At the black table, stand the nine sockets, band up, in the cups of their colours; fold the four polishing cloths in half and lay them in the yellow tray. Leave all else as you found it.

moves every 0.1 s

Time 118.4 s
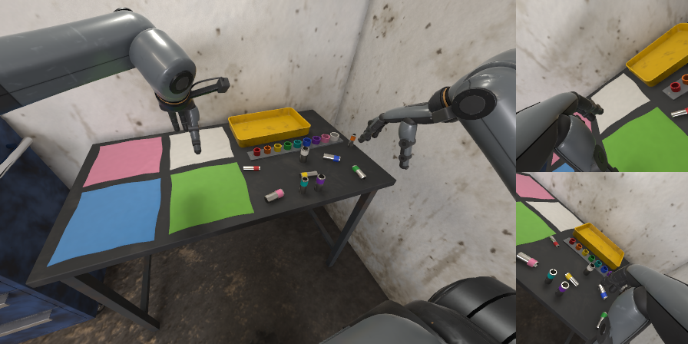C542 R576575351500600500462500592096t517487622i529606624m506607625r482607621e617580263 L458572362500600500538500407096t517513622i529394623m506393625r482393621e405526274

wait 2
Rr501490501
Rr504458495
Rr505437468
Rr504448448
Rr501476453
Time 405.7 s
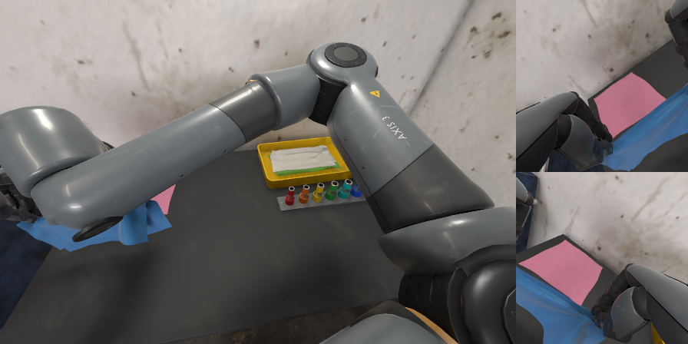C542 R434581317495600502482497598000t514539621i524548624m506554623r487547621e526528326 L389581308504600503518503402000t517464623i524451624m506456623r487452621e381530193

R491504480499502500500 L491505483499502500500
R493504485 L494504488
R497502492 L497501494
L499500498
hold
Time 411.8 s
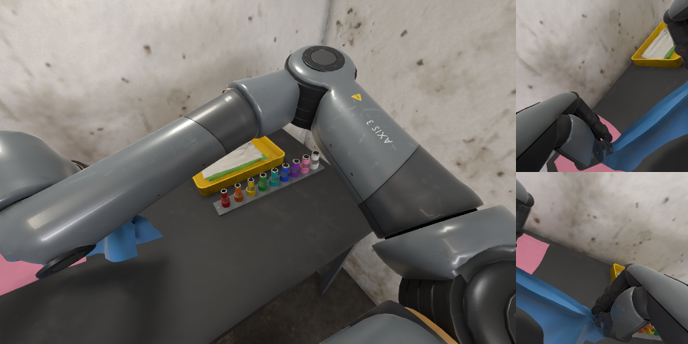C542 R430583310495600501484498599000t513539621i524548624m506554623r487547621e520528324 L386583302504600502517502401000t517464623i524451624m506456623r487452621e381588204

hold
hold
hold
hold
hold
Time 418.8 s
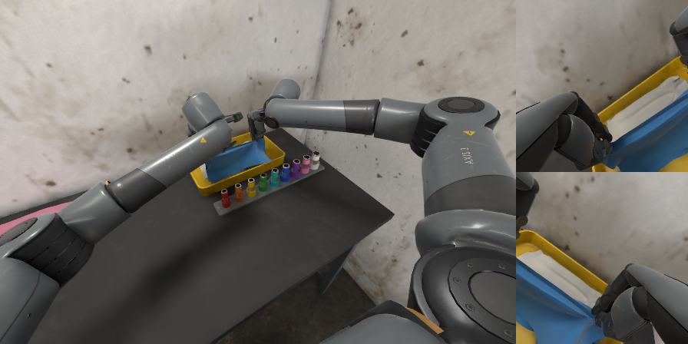C542 R496604407493600502447495584000t513539621i523547624m506554623r487547621e579545324 L459600384501600507553505415000t517464623i524451625m506456623r487452621e422571284

R492511513 L492514512
R492511514501501500500 L492514513
R492511513502501500500 L491514513501500500500
R492511513502500501500 L491514513
R492511513 L491514512501500501500
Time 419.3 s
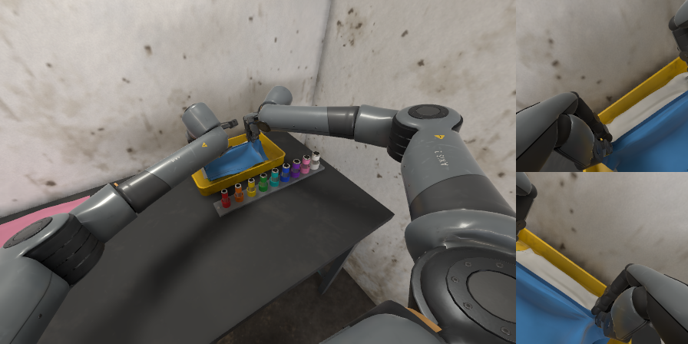C542 R492611415492600504447492585000t513539621i523547624m506554623r487547621e572550327 L454608391500600508553507415000t517464623i524451625m506456623r487452621e425572285

R492510513 L491513513
R492510513501500500500 L492513513502500501500
R493510512502500501500 L492513512
R494510511 L492513510
R495509509 L494512509501500501500
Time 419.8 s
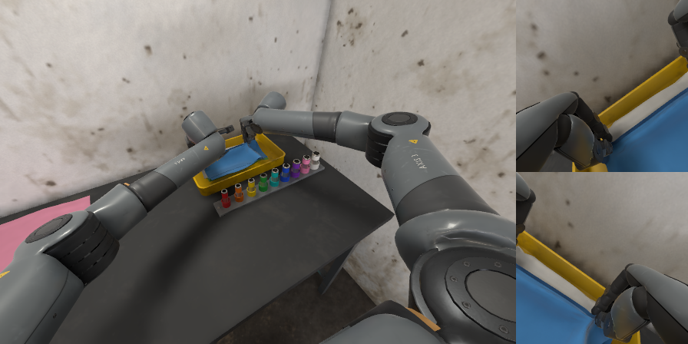C542 R488616421491599506447491584000t513539621i523547624m506554623r487547621e564554330 L450615398499599510553509415000t517464623i524451625m506456623r487452621e430573286

R496507507501500500500 L495510507
R497505505 L496507505
R498503503 L497503502501500500500
hold
hold
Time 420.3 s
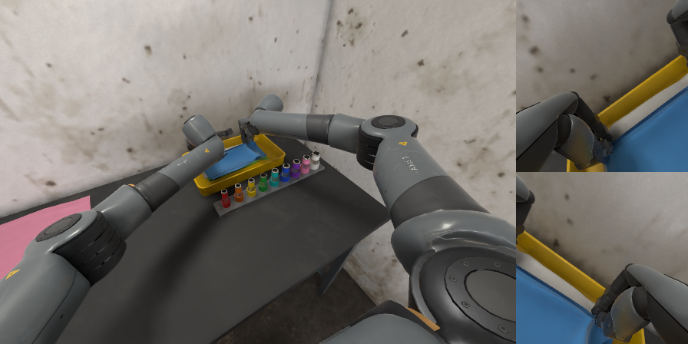C542 R487618423491599507447490584000t513539621i523547624m506554623r487547621e560556331 L449618400499599511552510416000t517464623i524451625m506456623r487452621e433573287

L500500500
hold
hold
Rt507524489r500501500 Lt504470486i498519490
Rt506514494i499493496m500502499r499508501 Lt502481493i499508496m500497500r499492501
Rt504492502i501514502m500514502r498521502 Lt500504500i501487501m500482502r498480501
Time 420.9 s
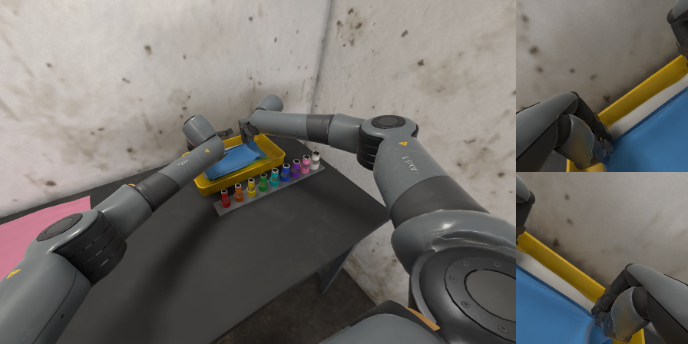C542 R487618423491599507447490584000t513539621i523547624m506554623r487549621e560556331 L449618400499599511553510416000t517464623i524450625m506455623r487451621e433573287

Rt504476503i503530501m500522502r497530502 Lt499521501i503473500m500470503r497469501
Rt504472503m500520502r498521499 Lt499526502i503473500m500469501r498479500
R499500499500500501500t501480501m500513500r499510498 Lt499520501m500481500r499491499
Rt500493500i501508500r500505498 Lt500508500r500495498
Lt500501500
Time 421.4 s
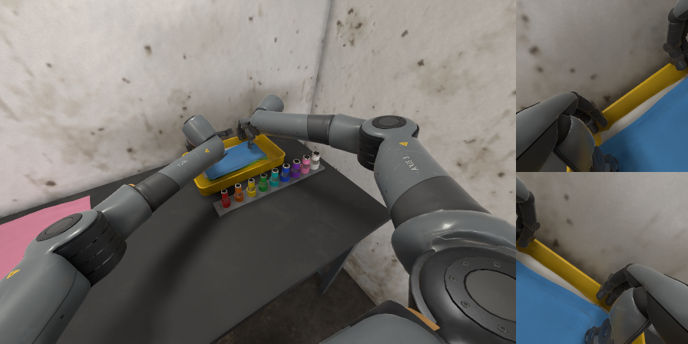C542 R487618423491599507447489584047t517514624i526577625m506578624r485576621e561557330 L449618400499599511553510416048t516486624i526421625m506421625r485424621e433573287

R500499500i500502500
Lr500499500
hold
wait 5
R500499500 L500499500
R500495499 L500494500
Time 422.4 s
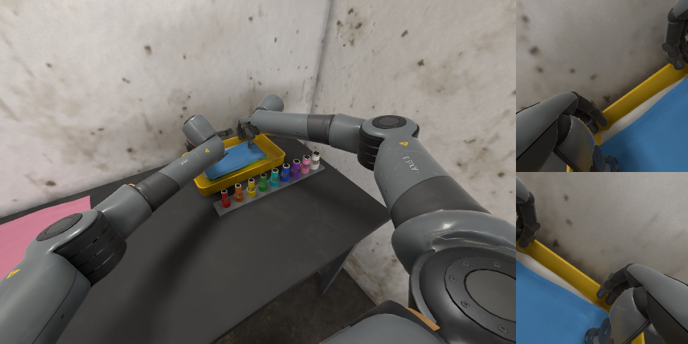C542 R487618423491599507447489584048t517514624i526579625m506579624r485579621e561556330 L449618400499599511553510416048t517486624i526421625m506421625r485421621e433573287

R501489499499500500500 L501489499499500500500e497493502
R502484498 L502484497e494491502
R504480495499500499500 L503480494498500499500
R508477490498500499500 L505478488497500498500
R512477486497500499500e517483495 L507478483
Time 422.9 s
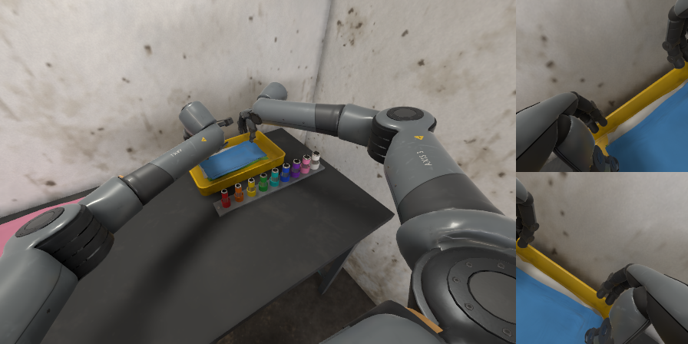C542 R489608420492600504447492585048t517514624i526579625m506579624r485579621e564552330 L451608396500600508553507415048t517486624i526421625m506421625r485421621e429569287

R513480486497500498500e517484494 L507480483498500499500
R511483487e514486495 L506483485498500499500
R508488490498500499500 L505488488498500499500
R506491493 L503491491498500499500
R503495496 L502495495
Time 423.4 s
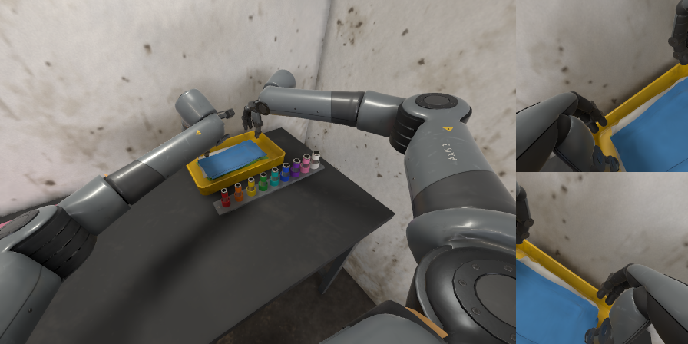C542 R494600414494600501448496585048t517514624i526579625m506579624r485579621e571545327 L454600389502600506553504415048t517485624i526421625m506421625r485421621e424569286

R501498499
hold
hold
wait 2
R500499499
R499499499 L500500499
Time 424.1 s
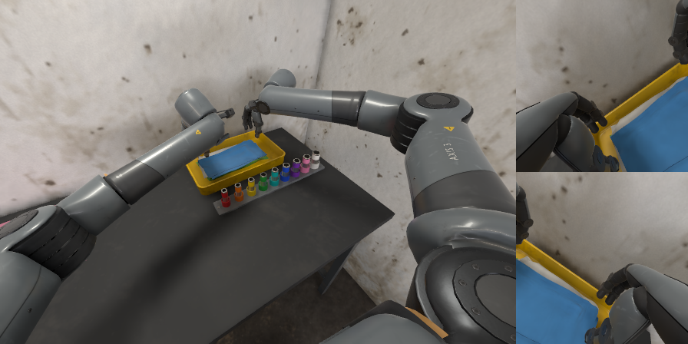C542 R494600414494600501448496585048t517514624i526579625m506579624r485579621e572545327 L454600389502600505553504415048t517485624i526421625m506421625r485421621e423569286

hold
hold
hold
B500500501
B498500510
B495500525
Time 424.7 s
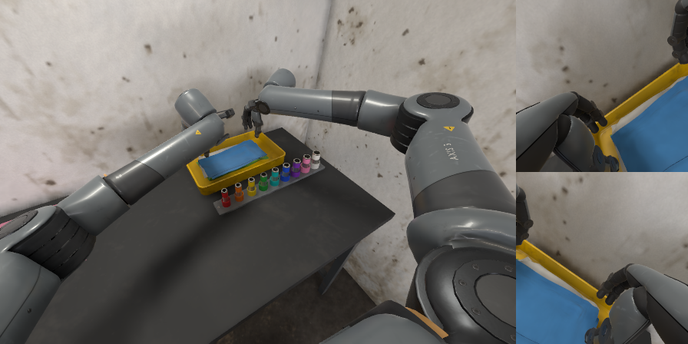C542 R494600414494600501448496585048t517514624i526579625m506579624r485579621e571545327 L454600389502600505553504415048t517485624i526421625m506421625r485421621e423569285

R498499499 L498499499 B492500544
L496499498 B490499558
R496499499 B489499566
L498500499 B488499568
B488499566
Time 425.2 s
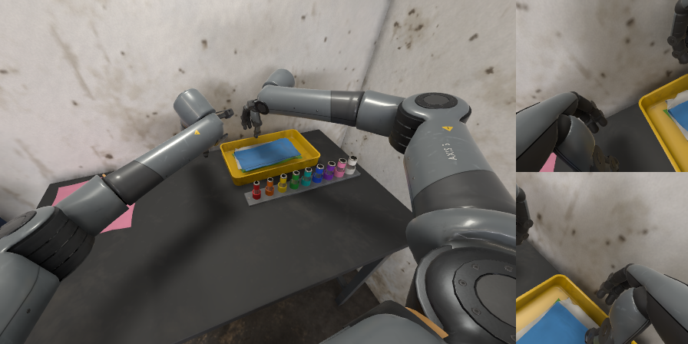C542 R493600414494600501447496585048t517514624i526579625m506579624r485579621e572545327 L453600389502600505553504415048t517485624i526421625m506421625r485421621e423569285

B489499559
R501499499 B491500546
L501500500 B494500530
R503500501 L503500501 B497500513
R504501501 L504500502
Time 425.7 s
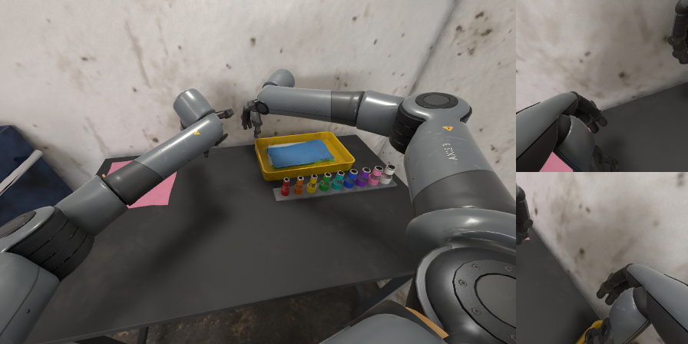C542 R494600414494600501448496585048t517514624i526579625m506579624r485579621e572545327 L453600389502600506553504415048t517485624i526421625m506421625r485421621e423569286

hold
hold
hold
hold
hold
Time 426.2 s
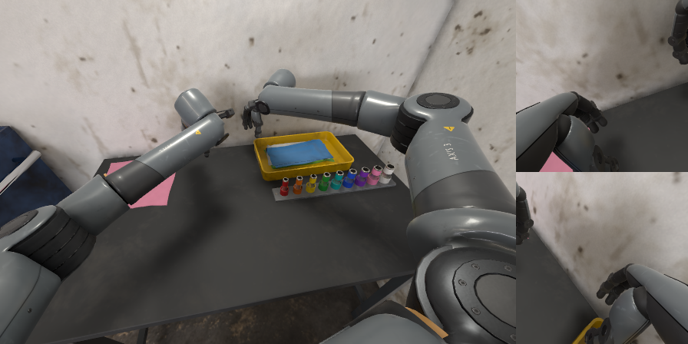C542 R494600414494600501448496585048t517514624i526579625m506579624r485579621e572545327 L454600389502600505553504415048t517485624i526421625m506421625r485421621e423569286

hold
R493500497500501500500 L492500498500501500500
R484501492500502500500 L483501495500502500500
R474502488500503499500 L472502493500503500500
R467502485500504499500 L465503492499504500500
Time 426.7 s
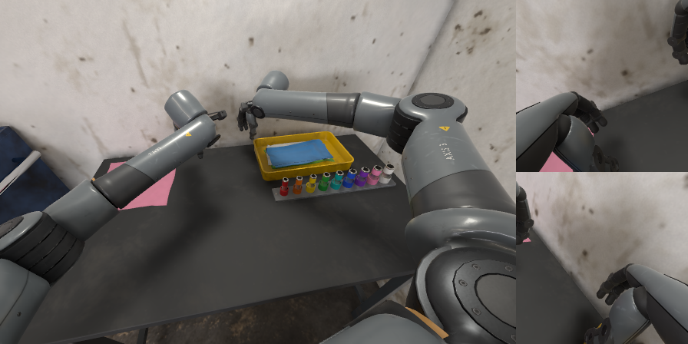C542 R488601412494600501450496586048t517514624i526579625m506579624r485579621e569545328 L447601388502600505550504414048t517486624i526421625m506421625r485421621e418570283

R461503482500505499500 L459503490499505500500
R458503481500506499500 L454503488499506500500
R456503480500506500500e473501506 L452503488500506500500e468502480
R454503479500506500500e469499506 L451503488500506500500
R455503479499506499500 L452503489499506500500
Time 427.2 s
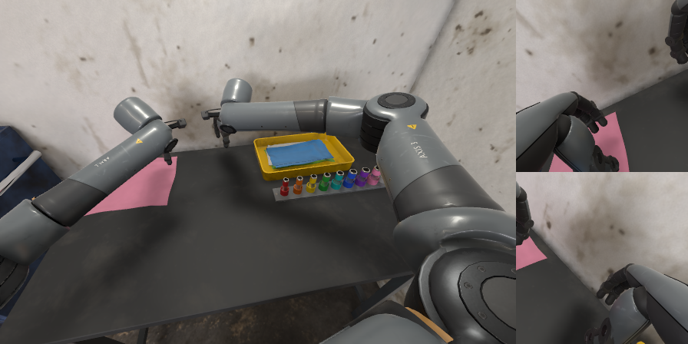C542 R466602401495600501459497591048t517514624i526579625m506579624r485579621e556546331 L423602382502600504541503409048t517485624i526421625m506421625r485421621e401572273

R457504480499506499500 L453503489499506500500
R456504480500506499500 L453503489499506501500
R456504479500506499500 L453503488500506501500
R455503478500506500500 L451503488500506500500
R455503479500506500500e458503494 L451503488499506500500
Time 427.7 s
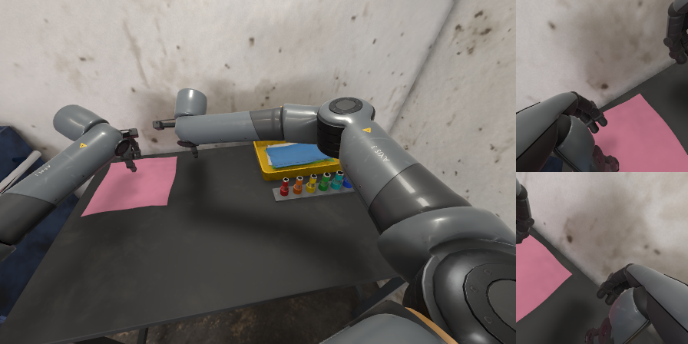C542 R442604390497600501470498595048t517514624i526579625m506579624r485579621e536549332 L397604376501600503530503405048t517485624i526421625m506421625r485421621e391573262

R456504480500505499500e456502491 L453504488499505500500
R458506481500505499500e456503488 L455505489500505500500
R463512483500505499500 L460510491500505500500
R469517485500505499500 L467517492499504501500
R477522489500503500500 L476521495499503501500
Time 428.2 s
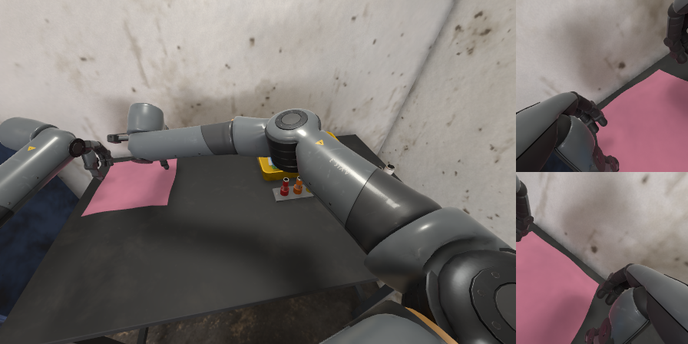C542 R421609381499600501479498598048t517514624i526579625m506579624r485579621e514552325 L375609371501600502521501402048t517485624i526421625m506421625r485421621e387572257

R484525493500502500500 L483523498500502501500
R489523496500502500500 L489523499500502501500
R490521496500502500500 L491521499
R493517497 L493516499500501500500
R495512498 L495511499
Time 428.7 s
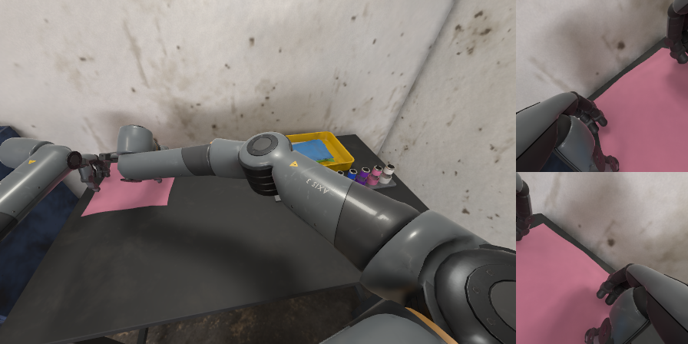C542 R414621378499600501482499598048t517514624i526579625m506579624r485579621e504559319 L368621370501600501518501402048t517485624i526421625m506421625r485421621e388575257

R497506499 L497506499e499499498
L499502499
hold
hold
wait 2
R501500500
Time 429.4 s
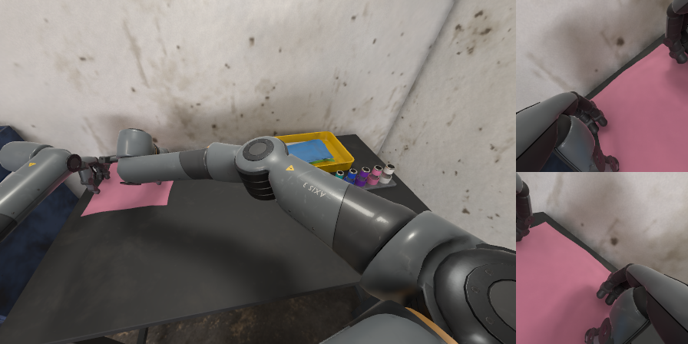C542 R413622378499600501482498598048t517514624i526579625m506579624r485579621e503560318 L367622370501600501518501402048t517485624i526421625m506421625r485421621e387575257

L501499501
hold
R501500501
hold
hold
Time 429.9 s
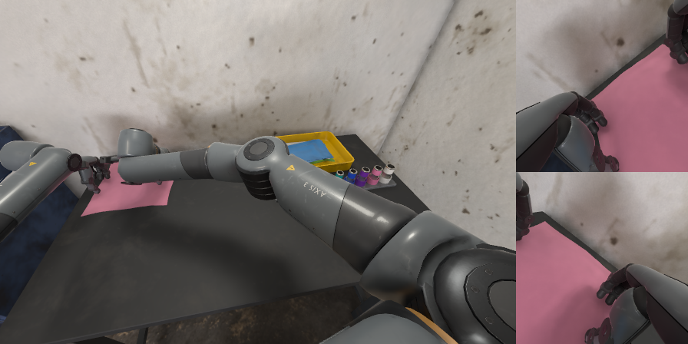C542 R414622378499600501482498598048t517514624i526579625m506579624r485579621e503561318 L367622370501600501518501402048t517486624i526421625m506421625r485421621e387575257

R501502501 L500502502
R503505505 L500504505
R504507506 L501505506
R502506503 L501505504
R500503501 L501503501
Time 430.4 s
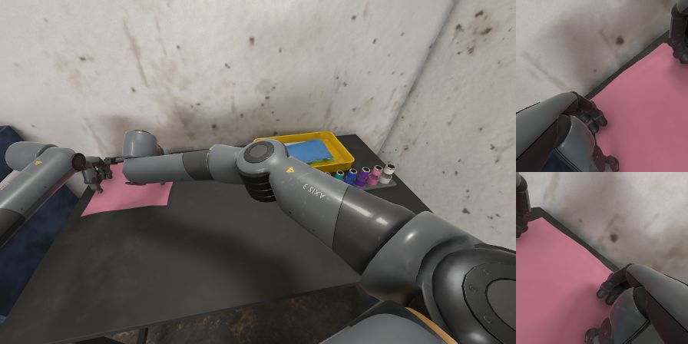C542 R415624380499600501482499598048t517514624i526579625m506579624r485579621e503562317 L367624372501600501518501402048t517485624i526421625m506421625r485421621e389575259

R499502500 L500502499
R499502499 L499502499
R500503499 L499503499
R500504500 L500504500
R500504500500501499500
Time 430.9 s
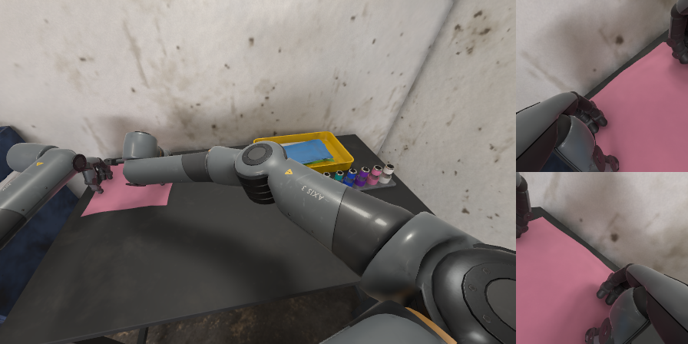C542 R414625380499600501482498598047t517515624i526579625m506579624r485579621e502563317 L367624372500600502518501402047t517485624i526421625m506421625r485421621e389575260

hold
Rt500499500m500500501 Lt500501499
Lt500502499
hold
R500504500500500500500t501498500
hold
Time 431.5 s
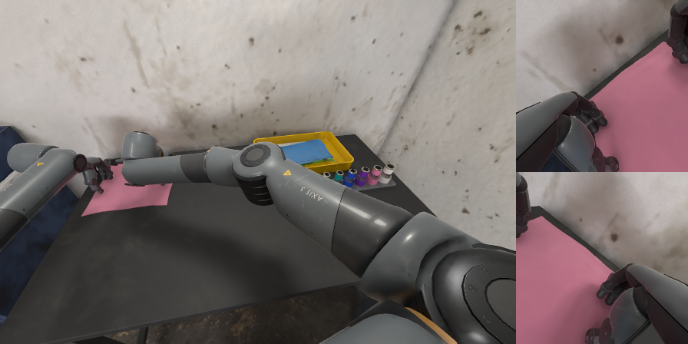C542 R414625380499600502483498598048t516515624i526579625m506579625r485579621e501563317 L367624372500600502518502402048t517485623i526421625m506421625r485421621e389575260

hold
R500504500500500500500t500504500i500495500m500495500r500495500 L500503500500500500500t500495501i500505500m500505500r500505500
R500504500501500500500t500505500 L500504499501500500500
Ri499495500m500495500 Li500505500m500505500r500505500
R500504500501500500500i499494500m500494500r500496500 Lt500495500i499505500m500505500r500505500
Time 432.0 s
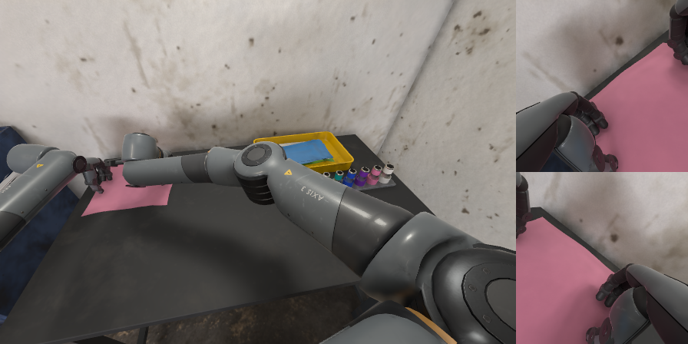C542 R414625380499600503482497598041t516517624i526574625m506574625r485574621e502563318 L367624372500600503518503402040t517483624i526426625m506426625r485426621e389576260

R500504502t501505500i499494500m500495500r500496500 L499505502t500495500i499505500m500505500r500505500
Ri499494500m500495500r500496500 Li499505500m500505500r500505500
R501505502500501500500t501505500i499494500m500494500r500496500 Lt500499500i499506500m500505500r500505500
Rt501501500i499494500m500495500r500496500 Li499506500m500505500r500505500
Ri499494500m500494500r500496500 L499504502i499506500m500505500r500505500
